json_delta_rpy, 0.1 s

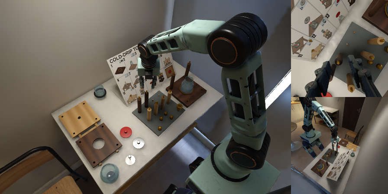R 528 -26 204, 13 -12 -98, -66 -75 0, 40. Base. Camera 79 401 914, 45 -41 -80, -67 -75 1

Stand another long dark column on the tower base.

{"arm": {"position": {"x": -0.2, "y": 1.0, "z": -0.4}}}
